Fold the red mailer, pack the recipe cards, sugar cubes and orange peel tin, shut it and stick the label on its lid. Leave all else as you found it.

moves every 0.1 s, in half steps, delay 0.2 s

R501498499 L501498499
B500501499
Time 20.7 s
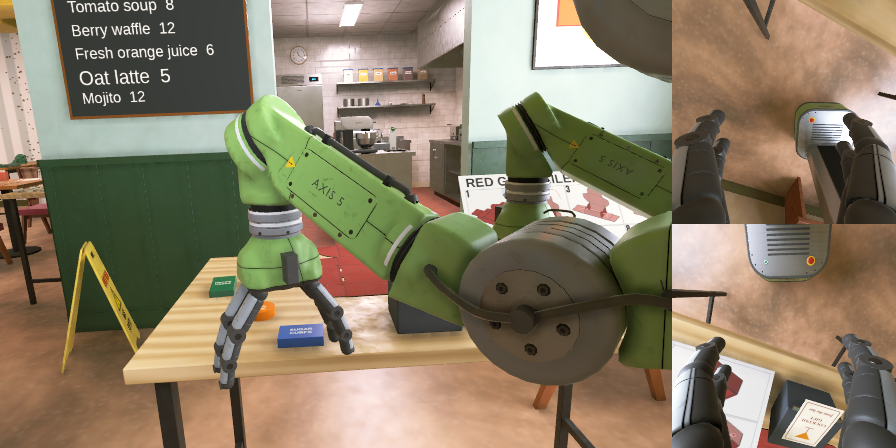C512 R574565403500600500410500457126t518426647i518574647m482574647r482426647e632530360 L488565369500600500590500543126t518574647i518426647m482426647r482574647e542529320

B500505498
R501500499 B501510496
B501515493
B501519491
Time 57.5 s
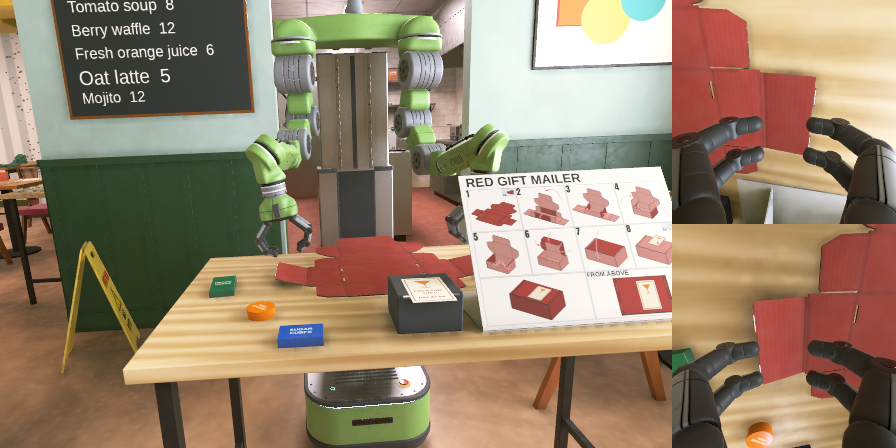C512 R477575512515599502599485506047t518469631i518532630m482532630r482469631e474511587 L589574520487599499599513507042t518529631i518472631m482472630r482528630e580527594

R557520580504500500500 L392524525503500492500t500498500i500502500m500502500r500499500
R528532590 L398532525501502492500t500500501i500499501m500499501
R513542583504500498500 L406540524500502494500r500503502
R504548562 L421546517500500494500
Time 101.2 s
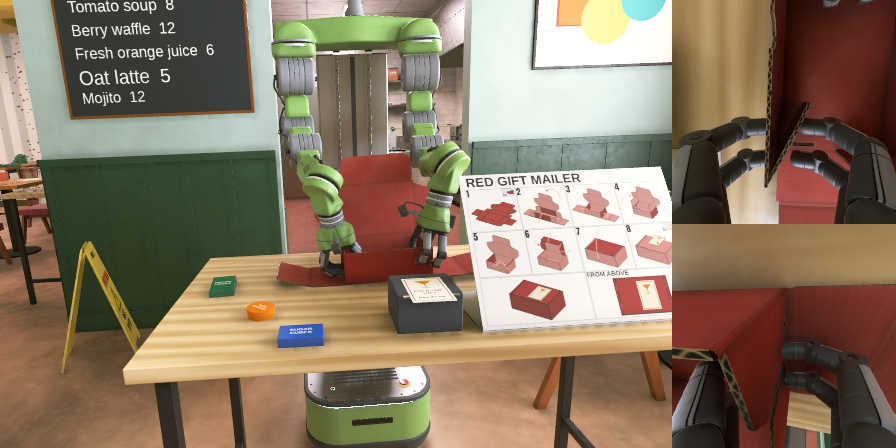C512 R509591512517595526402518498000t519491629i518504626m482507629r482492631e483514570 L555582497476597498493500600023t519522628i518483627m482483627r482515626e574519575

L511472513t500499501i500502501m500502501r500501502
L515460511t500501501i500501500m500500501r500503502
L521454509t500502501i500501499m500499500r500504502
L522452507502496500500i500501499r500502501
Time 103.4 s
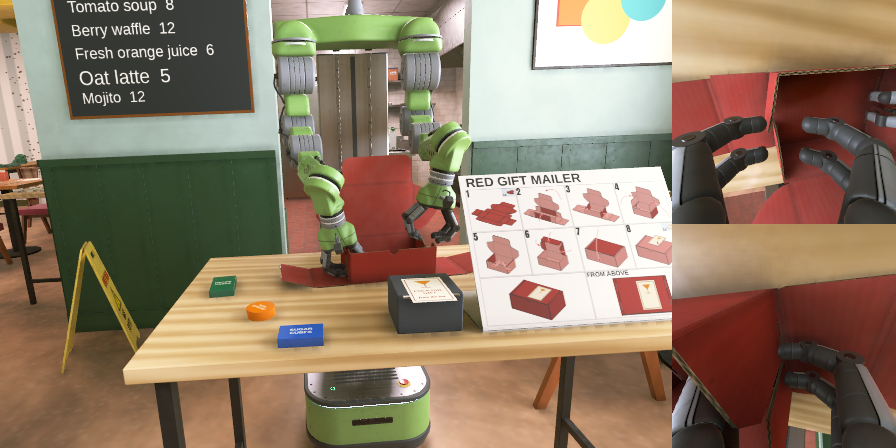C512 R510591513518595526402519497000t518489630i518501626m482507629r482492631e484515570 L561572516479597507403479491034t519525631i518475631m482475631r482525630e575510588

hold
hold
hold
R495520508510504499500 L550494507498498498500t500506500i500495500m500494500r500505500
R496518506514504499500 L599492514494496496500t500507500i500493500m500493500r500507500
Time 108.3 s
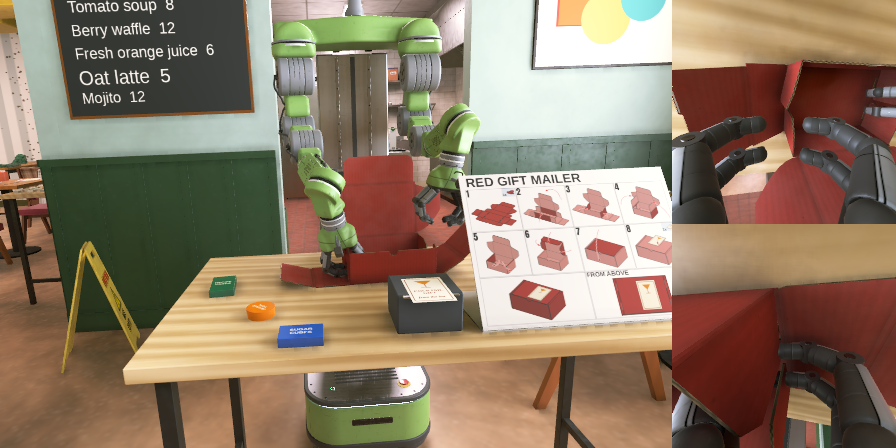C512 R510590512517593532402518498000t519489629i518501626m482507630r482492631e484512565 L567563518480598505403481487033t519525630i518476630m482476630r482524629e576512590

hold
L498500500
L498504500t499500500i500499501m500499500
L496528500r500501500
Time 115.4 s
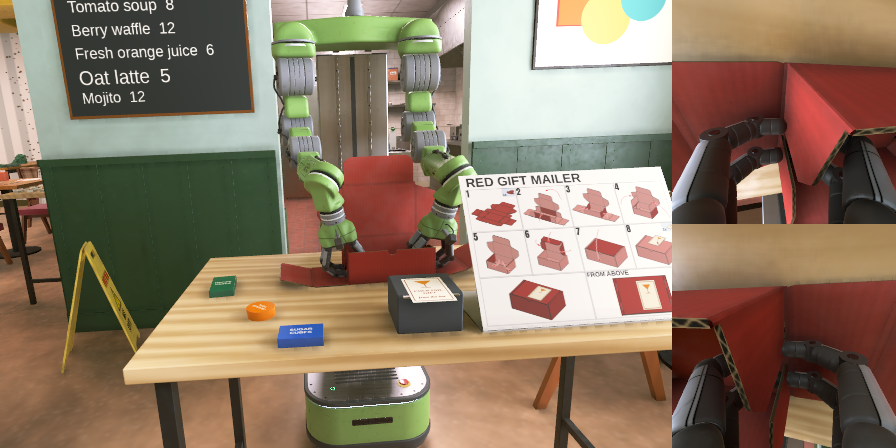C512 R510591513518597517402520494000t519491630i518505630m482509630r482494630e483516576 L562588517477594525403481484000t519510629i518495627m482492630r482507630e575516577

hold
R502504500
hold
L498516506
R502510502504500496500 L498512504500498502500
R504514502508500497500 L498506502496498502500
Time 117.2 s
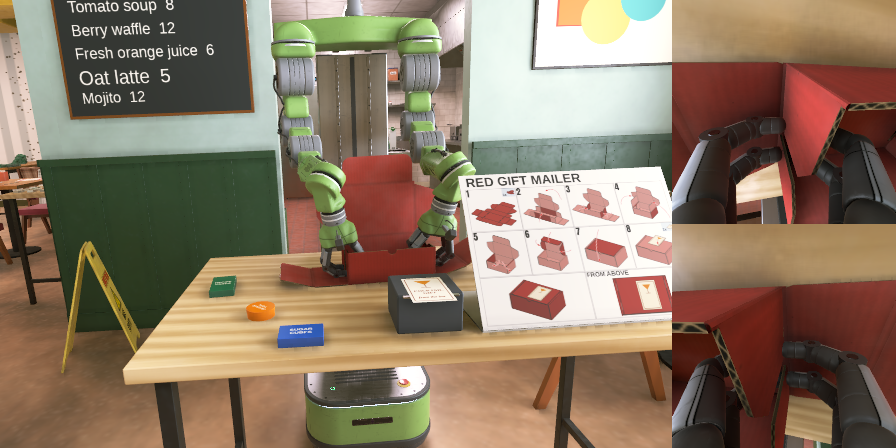C512 R510591513517597519402518494000t519491629i518504628m482509630r482494630e483516574 L562587517477595520403480485001t518511631i518494629m482491631r482508632e575516580

L508430499498500498500t500506499i500492500m500494499r500507499
L512412497494502496500t500511501i500487501m500489500r500512499
L526408498492502493500t500514501i500483502m500485501r500516500
L546414501492502493500t500515501i500483501m500484500r500517500e507474516
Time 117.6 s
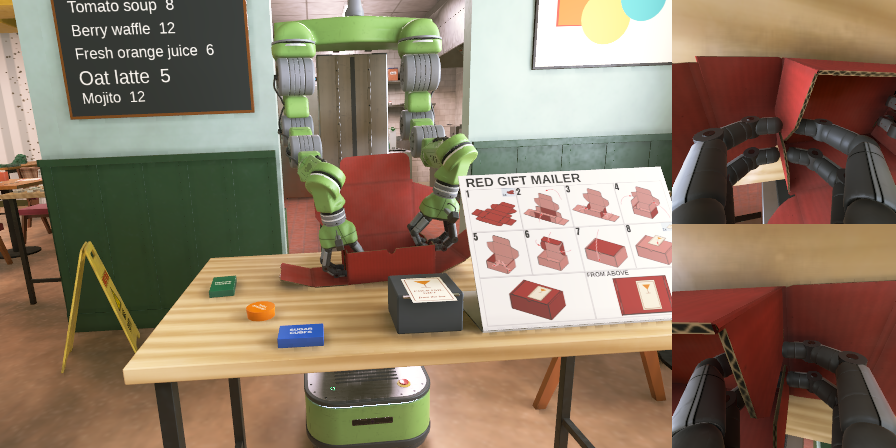C512 R510591513517597519402518494000t519492629i518504628m482509630r482494629e483516574 L563575517478596517403481485011t518515630i518489629m482487630r482512631e576512582

L570434505492502493500t500509500m500489500e513486515
L586456508492502493500i500493500r500506500
L596474508492500493500
L600490508493500491500
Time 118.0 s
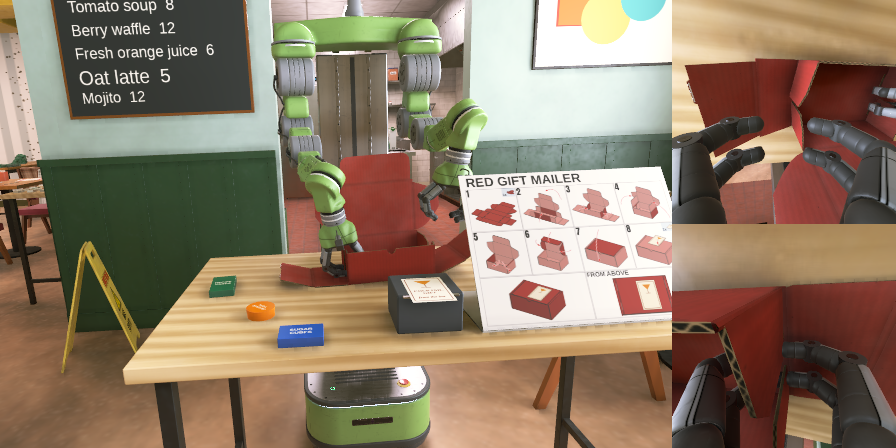C512 R510591513517597519402518494000t519492629i518504628m482509630r482494629e483516574 L575558518483598510402484488044t518531631i518471630m482471630r482530631e577507586

L602506511493502491500
R501522508 L598520510493502492500
L590538508493502492500
L578548505493502492500
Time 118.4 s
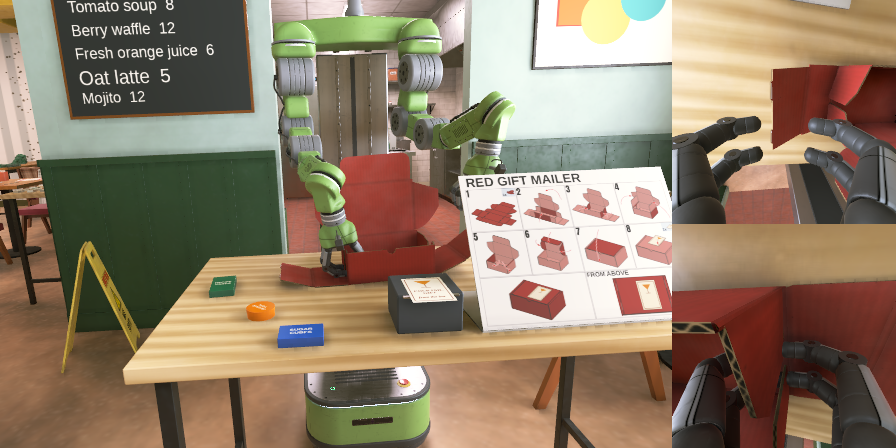C512 R510591513517597519402518494000t519492629i518504628m482509630r482494629e483516574 L597557520488599504401488489046t518531631i518469630m482470630r482531631e581507590

L548534503494500494500
Re498504494 Le502522502
hold
hold
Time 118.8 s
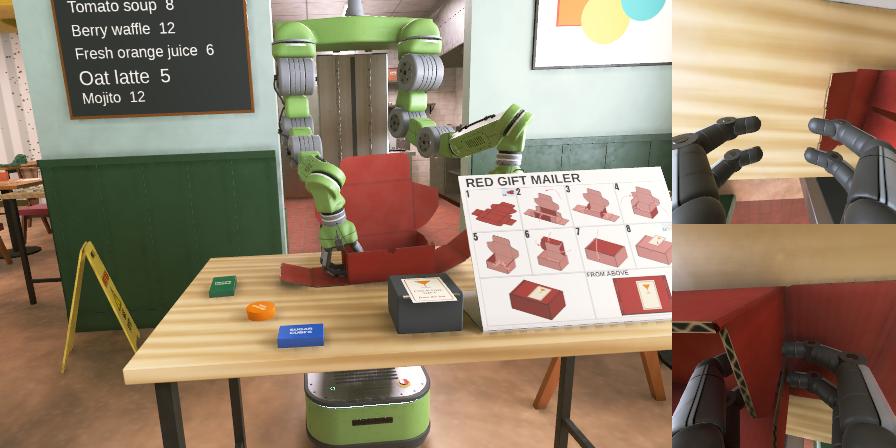C512 R510591513517597519402518494000t519492629i518504628m482509630r482494629e483516574 L611564522491600499401491490046t518531631i518469630m482470630r482531631e584513591

L520542499
L538584502
L532600502
L514598501
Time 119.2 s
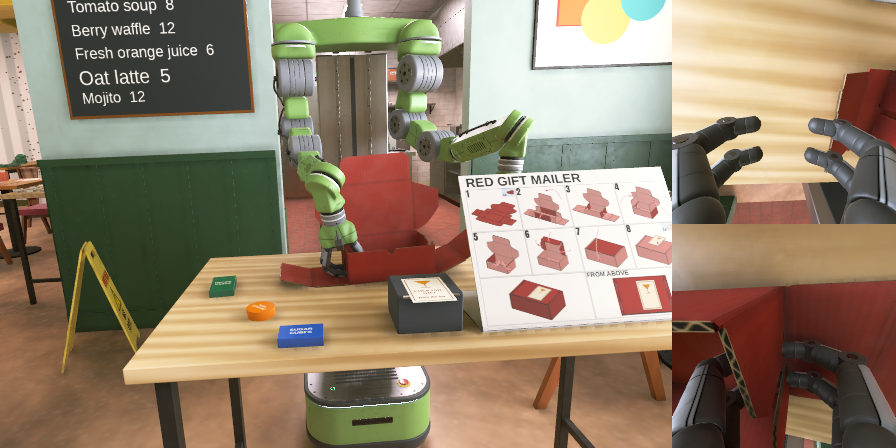C512 R510591513517597519402519494000t519492629i518504628m482509630r482494629e483516574 L613570522492600500401492490046t518531631i518469630m482470630r482531631e585516590

L488568497
L464532496
L454506495
L452492495500502500500
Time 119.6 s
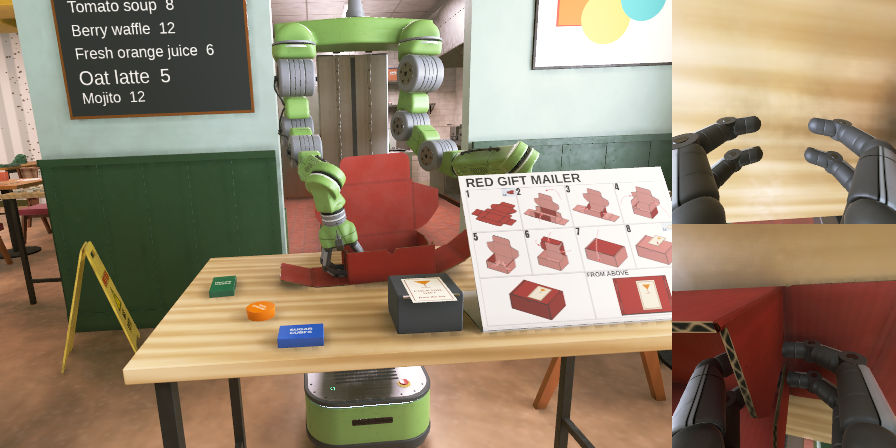C512 R510591513517597519402518494000t519492629i518504628m482509630r482494629e483516574 L614587522492600500401492490046t518531631i518469630m482470630r482531631e586523590

L452474495500500504500
L454464495499500508500t500499499
Ri500482488 L452460493499500510500t500499500i500503499m500503499r500497499
L448460493501500512500t500497499i500507498m500507498r500493498
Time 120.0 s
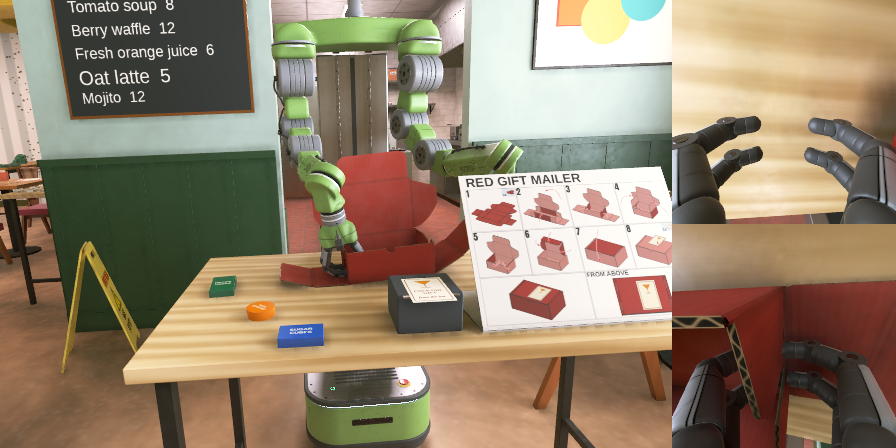C512 R510591513517597519402519494000t519492628i518504627m482509630r482494629e483516574 L604583521490600499401490491046t518531631i518469630m482470630r482531631e582523593

L444462494501500514500t500499500i500500501m500500501r500500501
L442468494501500514500t500499500i500499501m500499501r500501501
L434478494503500510500r500503501
L430488491506500506500r500502500
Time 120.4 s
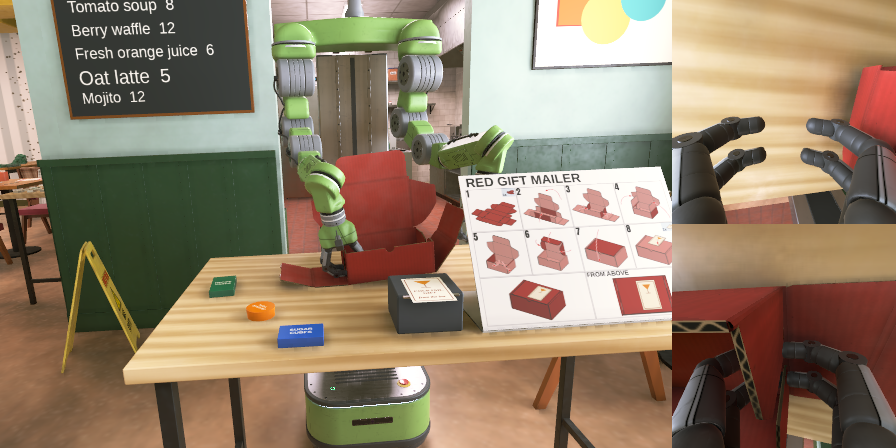C512 R510591513517597520402519494000t519492628i518504628m482509630r482494629e483516574 L593575520483599499402483491040t518529630i518473629m482474629r482526630e581519594

L454494493
hold
hold
hold
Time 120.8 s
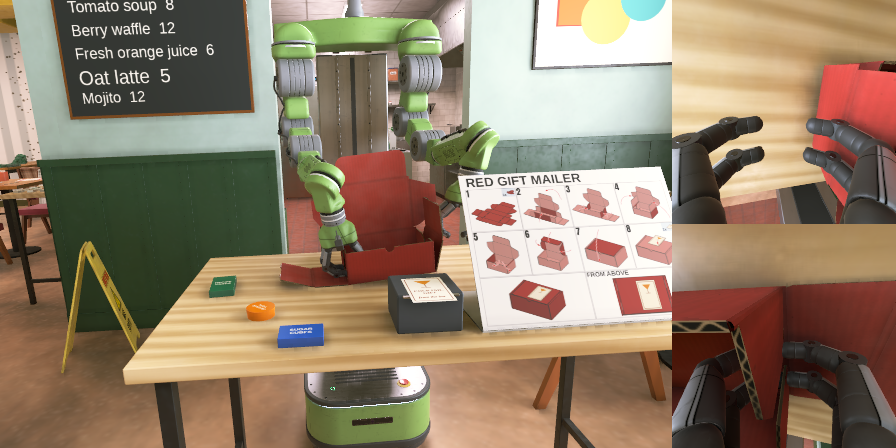C512 R510591513517597520402519494000t519492628i518504628m482509630r482494629e483516574 L580572519479598501403479490042t518529631i518471630m482471631r482529631e579516593

hold
hold
L500502498
hold
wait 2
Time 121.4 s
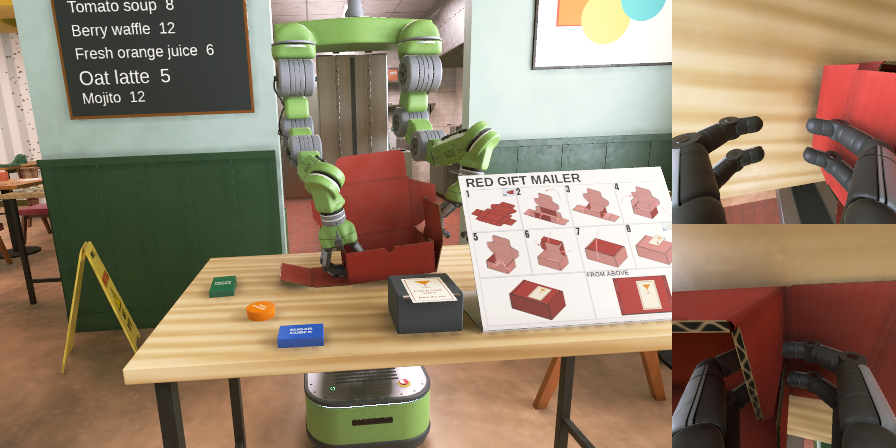C512 R510591513517597520402519494000t519492628i518504628m482509630r482494629e483516574 L581572519478598501403478490042t518529631i518471630m482471631r482529631e579516593

L478484495502500502500t500499500i500501500m500501500r500499500
L458468493i500501500
L454476493502500500500t500497499i500504499m500504499r500496499
L458492493t500496499i500507498m500507498r500493498
L462508496504500502500t500495498i500509497m500509497r500491497
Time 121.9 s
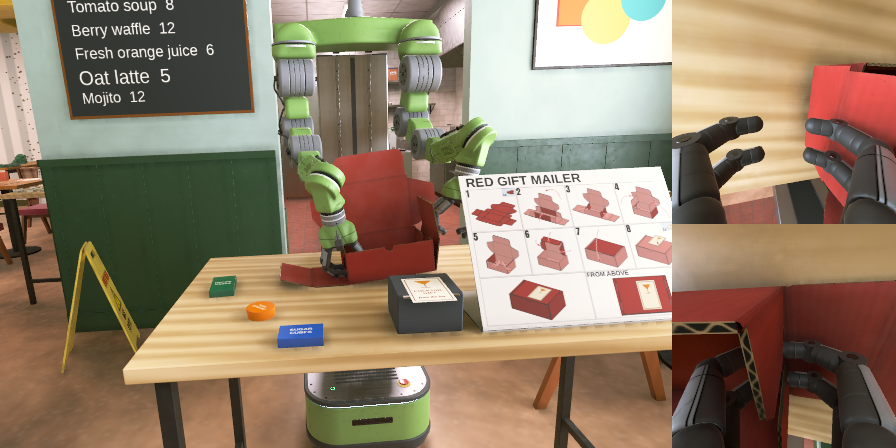C512 R510591512517597520402519494000t519492628i518504628m482509630r482495629e483516574 L576569518477597502403478490040t518528630i518472630m482472631r482529631e578514593

L466518496t500497499i500506498m500506498r500494498
L466524496504500502500t500505503i500497502m500496502r500503502
L468528496504500502500t500510505
R501522508 L478530499t500510504
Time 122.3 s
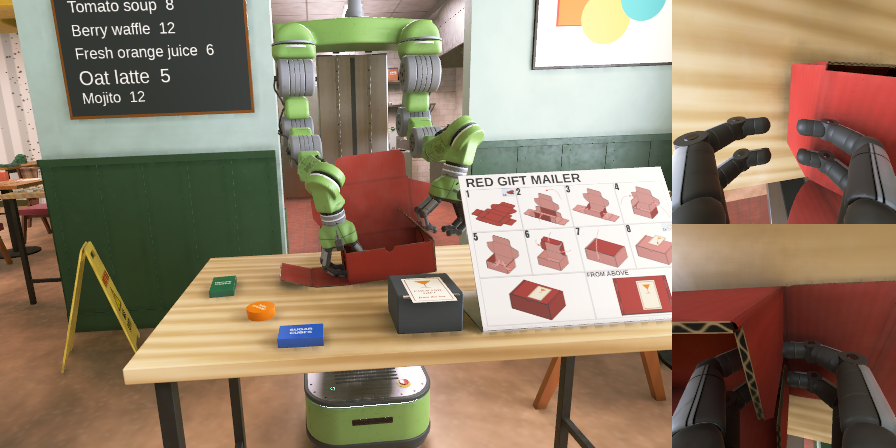C512 R510591512517597520402519494000t519492628i518504628m482509630r482494629e483516574 L569569517477597503403477490022t518518626i518480628m482480628r482521628e577513592

L488532499t501509504
L492536499t501509505i500499500
L494538500t501509506r500502501
hold
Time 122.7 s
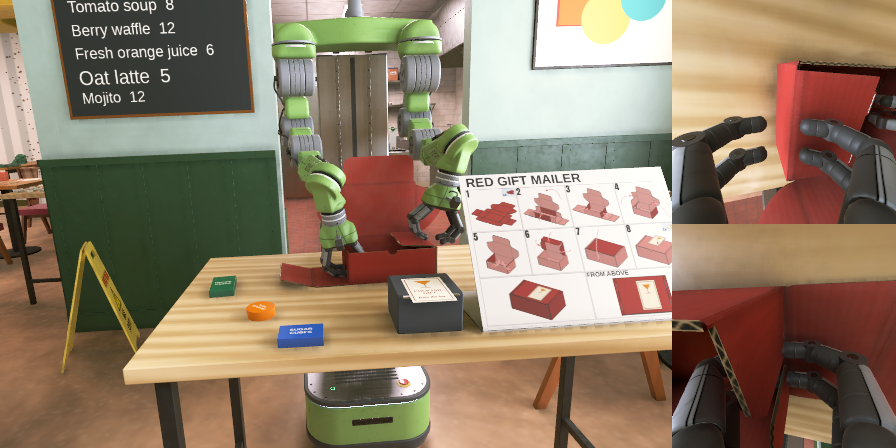C512 R510591513517597519402518494000t519492629i518504628m482509630r482494630e483516574 L564573517475597504404476489033t518524627i518475631m482474631r482525630e576515591

L502512502t500499500i500506498m500506498r500493499
Lt499497498
hold
Lr500493498
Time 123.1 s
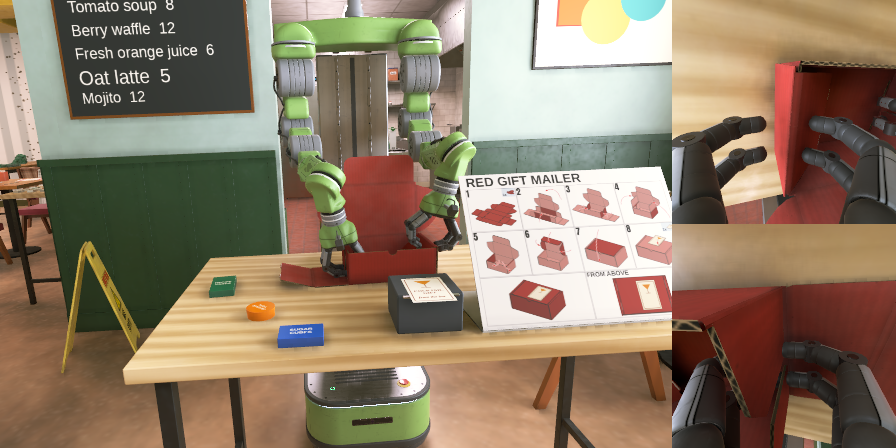C512 R510591512517597519402518495000t519492629i518504628m482509630r482494630e483516574 L563577517475597504404475489041t519532633i518475630m482475630r482528630e576516591

hold
L502512502
R499518508 L492528501
R499516508 L486544499i500494502m500495502r500500502
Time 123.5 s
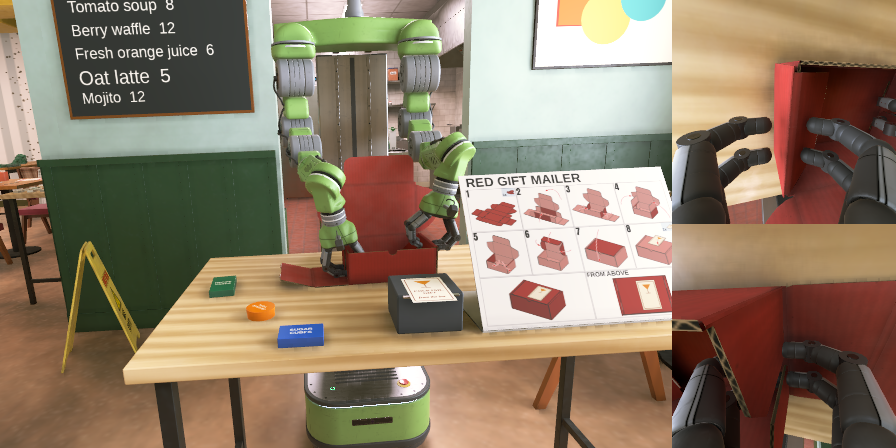C512 R510591512517597519402518495000t519492629i518504628m482509630r482494630e483516574 L563577517475597504404476489034t518530631i518480629m482480629r482526630e576516590

L488556499t500497500m500494502r500502503
L492554499t500493500i500503502m500503502r500502502
L500530500t500492499i500504500m500505500
L506508502t500498500i500505500m500505500
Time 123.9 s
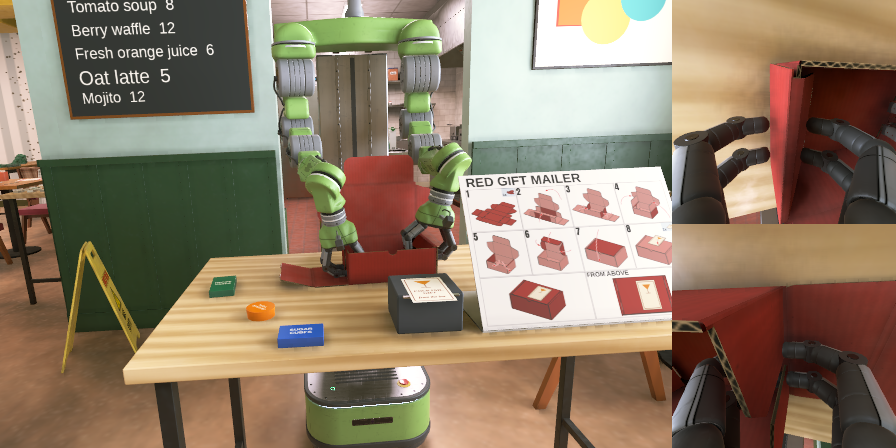C512 R510591513517597520402518494000t519492629i518504628m482509630r482494630e483516574 L560583516475597505404476489036t518529631i518478630m482478630r482526630e575519590

L508500503i500505500m500505500
L508498501i500505500m500505500
L506498500t500499499i500505500m500505500
L504498500i500505500m500505500
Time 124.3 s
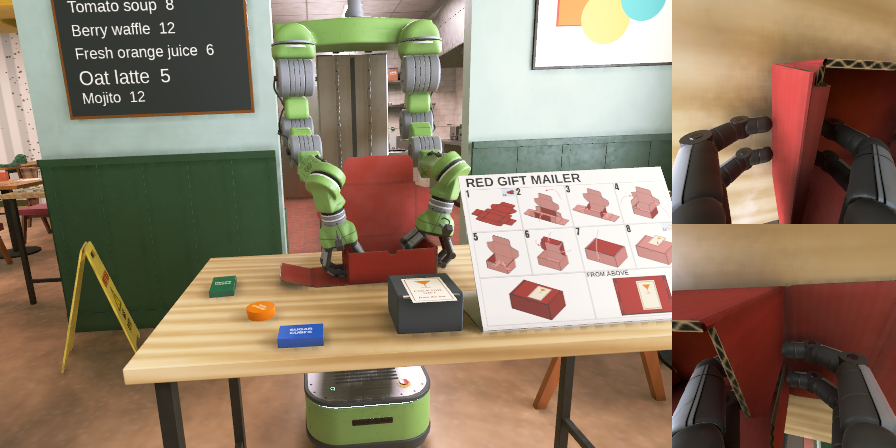C512 R510591513517597520402518494000t519492629i518504628m482509630r482494630e483516574 L560589516475597505403476489028t518526631i518481631m482481631r482527631e575520590

L504496500i500505500m500505500
L504496502i500505500m500505500
L504498502t500492497i500505497m500505497r500492497
Lt500485494i500512492m500513492r500483493
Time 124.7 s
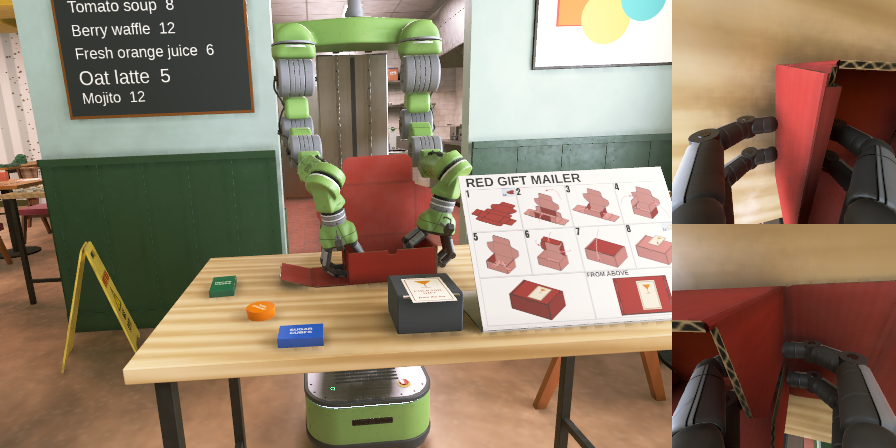C512 R510591512517596520402519494000t519492628i518504628m482509630r482494630e483516574 L561588516476597505403476489025t518527632i518487631m482487631r482527631e575520590

Lt500480490i500519486m500519486r500475487
L502502500t500480490i500520485m500520485
L502504500t500483492i500520485m500521485r500479489
L498504500t500492497i500516489m500516489r500488495
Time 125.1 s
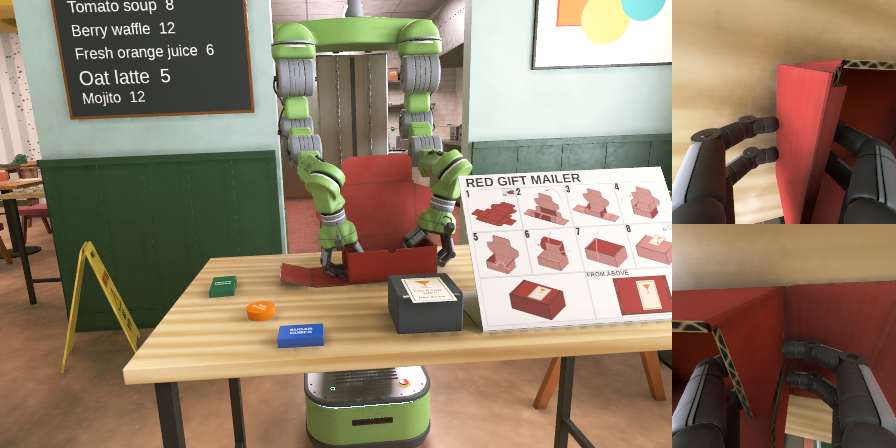C512 R510591512517596520402519494000t519492628i518504628m482509630r482494630e483516574 L561588517476597505403476489020t518524631i518488631m482488631r482524630e575520590

L496504500
L496504500i500515491r500488495
Li500515490
hold
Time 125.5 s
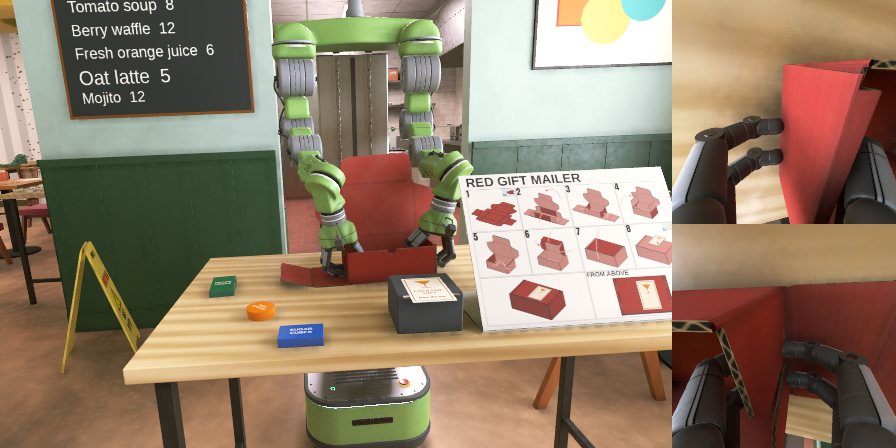C512 R510591512517596520402519494000t519492628i518504628m482509630r482494630e483516574 L562589517476597505403477489007t518515627i518492627m482492628r482516626e576520590

hold
L500500500500500500500
hold
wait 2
Lt500495498i500511493m500512493r500491496
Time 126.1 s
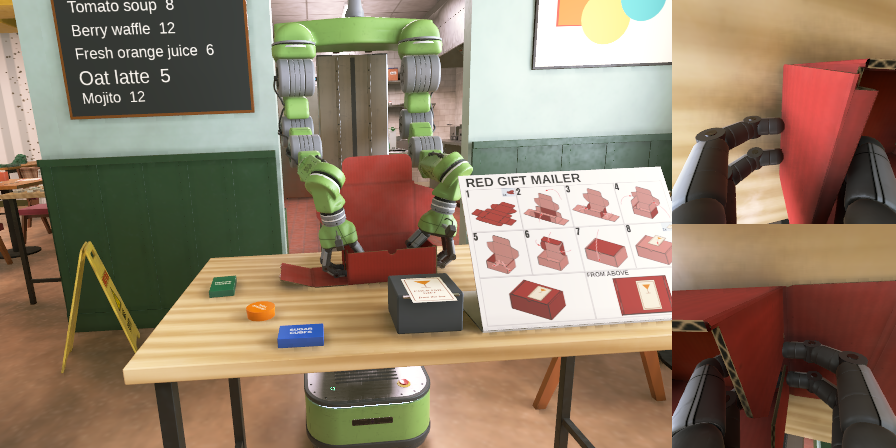C512 R510591512517596520402519494000t519492628i518504628m482509630r482494630e483516574 L562589517477597505403477489007t518515627i518492628m482492628r482515626e576520590

Lt500498499i500504498m500504498r500497499
Lt500501500i500499500m500499500r500500501
Lt500501500r500501500
Lt500502500i500498500m500498500r500502500
Lt500503500i500497500m500497500r500502499
Lt500506500i500492500m500492500r500506500
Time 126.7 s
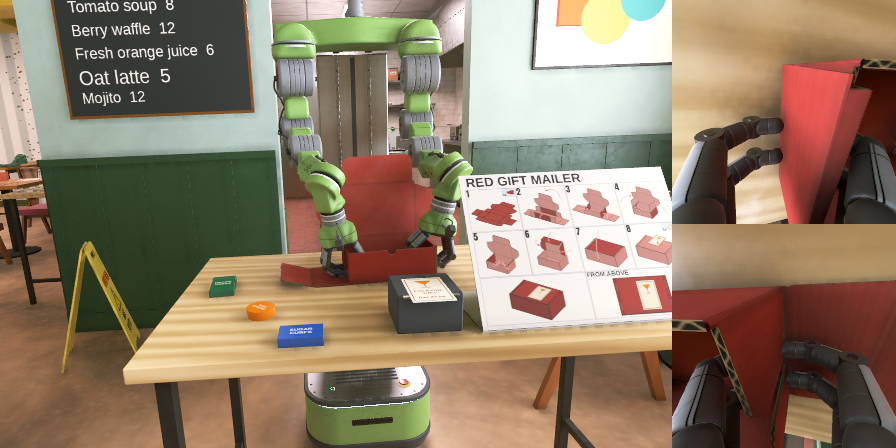C512 R510591512517596520402519494000t519492628i518504628m482509630r482494630e483516574 L562589517476597505403477489009t518517628i518491628m482491628r482516627e576520590

Lt500505501i500489501m500489501r500508502
Lt501502502i500490502m500490502r500506503
Lr500503503
L498494500t501499502r500499502
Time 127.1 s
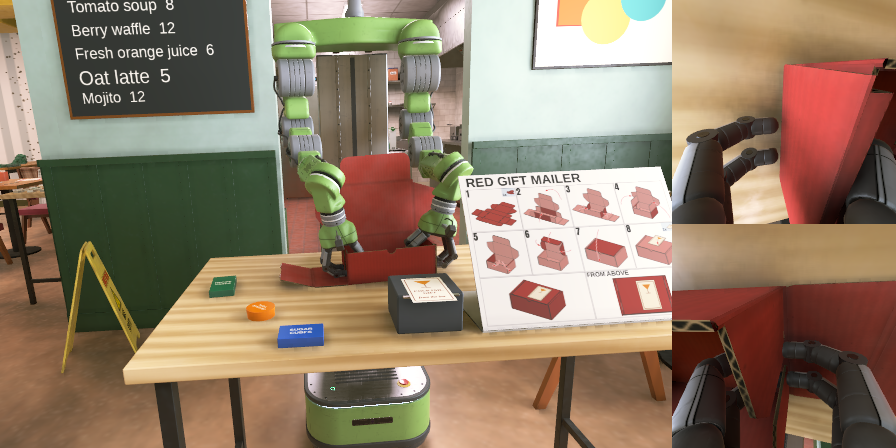C512 R510591512517596520402519494000t519492628i518504628m482509630r482494630e483516574 L562589517476597505403477489021t518522628i518485628m482485629r482522627e576520590

L498468500t500500501r500497501
L498440500500500502500
L500424500
L502424500t500497500i500502500m500502500r500498500
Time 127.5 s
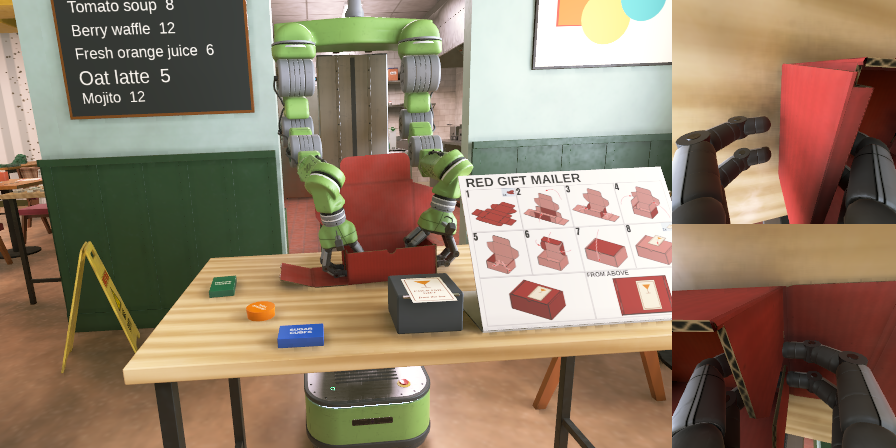C512 R510591512517596520402519494000t519492628i518504628m482509630r482494630e483516574 L562586517476597505403477489027t519522630i518479630m482479630r482524631e576519590

L512448501t500498499m500502499r500497499
L520478501t500494498i500508497m500509497r500491497
L516504501t500499500i500501500m500501500r500498500
L506520500t500496499i500507498m500507498r500493498
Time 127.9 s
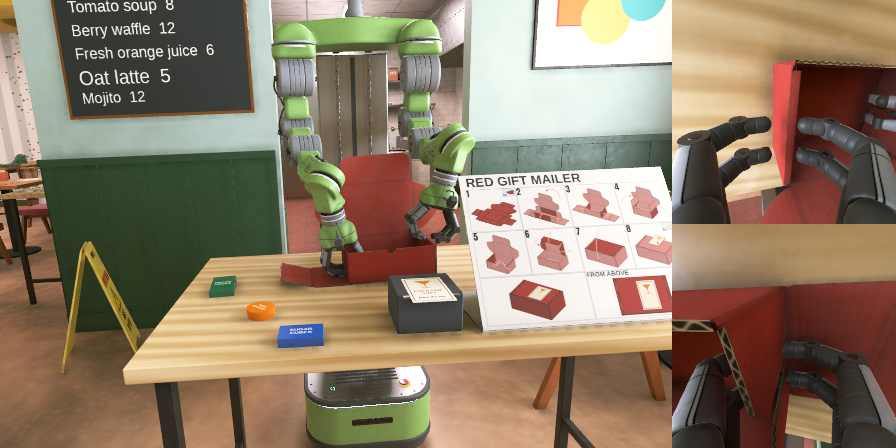C512 R510591512517596520402519494000t519492628i518504628m482509630r482494630e483516574 L563571517475597504404476489024t518520630i518480630m482480630r482521630e576513591

L500524502t500501502i500497502m500497502r500503502
L500522502t500502503
L500528502
L502532502t500504505r500504502
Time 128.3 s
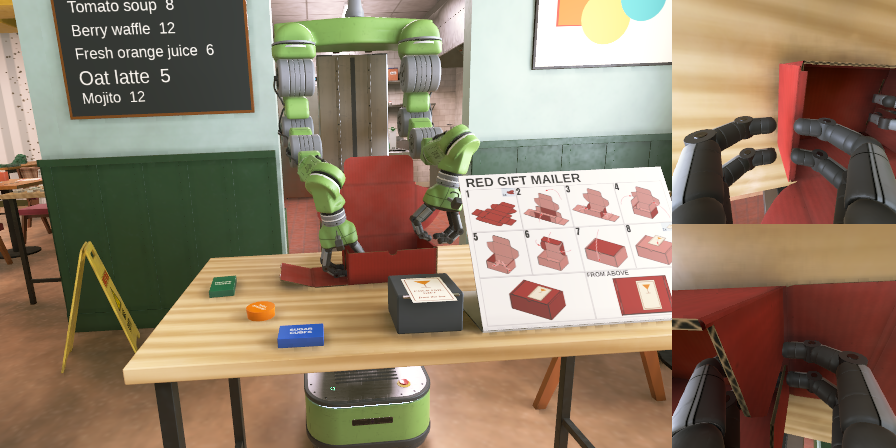C512 R510591512517596520402519494000t519492628i518504628m482509630r482494630e483516574 L565573517475597504404475489016t518516627i518485629m482485629r482515629e576514591

L502532502t500504506r500504503
Lt500504507r500505504
Lt500503507r500504504
Lt500502505i500503499m500503499r500500503
